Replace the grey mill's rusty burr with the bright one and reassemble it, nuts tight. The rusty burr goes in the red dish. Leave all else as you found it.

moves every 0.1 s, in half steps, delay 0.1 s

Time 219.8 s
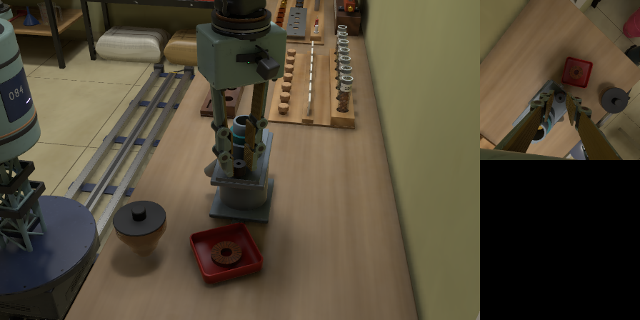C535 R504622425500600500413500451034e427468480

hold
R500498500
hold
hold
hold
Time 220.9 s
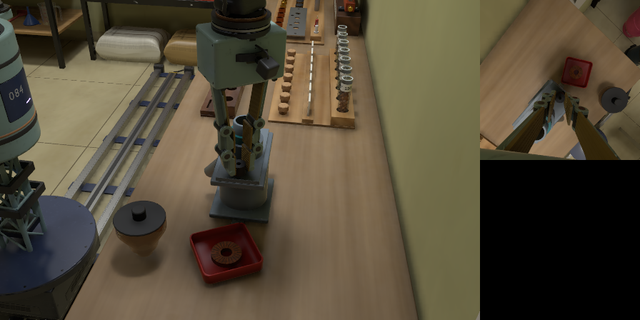C535 R504622425500600500406500466024e427468480

R500498500500584500500
R500498500500584500500
R500498500500584500500
R500498500500586500500
R500498500500586500500
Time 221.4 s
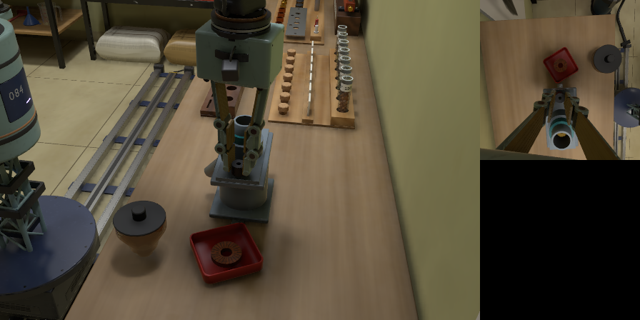C535 R504622425500600500409500541024e426468480

R500498500500586500500
R500498500500586500500
R500498500500584500500
R500498500500584500500
R500498500500584500500
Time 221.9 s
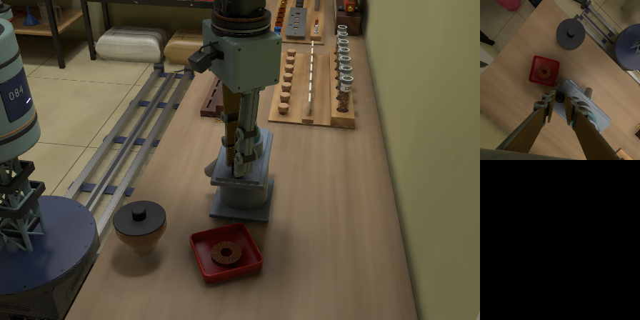C535 R504622424500600500464500593024e426468480

R500498500500586500500
R500498500500586500500
R500498500500584500500
R500498500500584500500
R500498500500586500500
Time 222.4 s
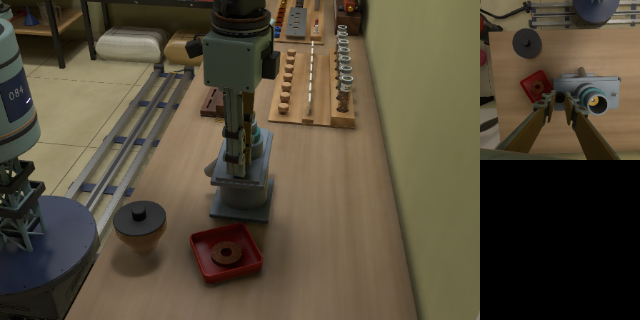C535 R504622424500600500539500592024e426468480

R500498500500586500500
R500498500500586500500
R500498500500584500500
R500498502500584500500
R500498502500586500500
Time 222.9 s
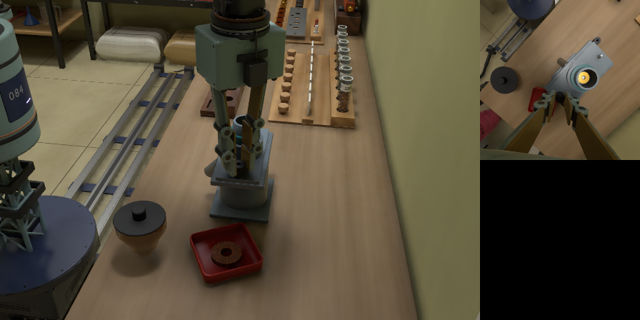C535 R504622424500600500592500539024e426468480

R500498500500586502500
R500498500500584500500
R500498500500584500500
R500498502500586500500
R500498500500586500500
